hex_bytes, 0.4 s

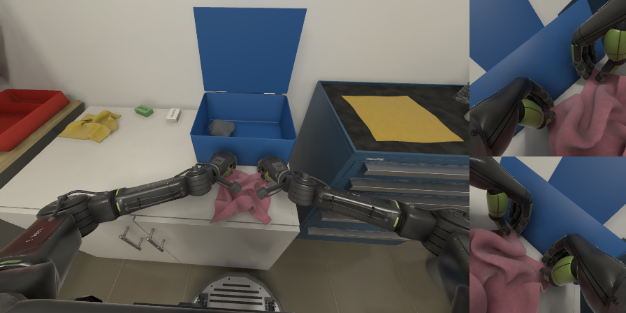R 105 552 397, -18 92 34, -24 -38 89, 10, tips 15 34 124, 21 59 125, 4 59 125, -12 60 122, -27 62 109. L -12 553 418, 21 92 33, -32 38 -87, 10, tips 15 -35 125, 21 -59 126, 4 -60 126, -12 -59 122, -28 -62 110. Base. Head 3 49. Camera 581, 0 75 66, 100 0 0

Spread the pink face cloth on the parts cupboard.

80C7EF81A800800800E5480080080080080080080080080080080080080080080080280580E800800800E55800800800800800800800800800800800800800800800800800800800800
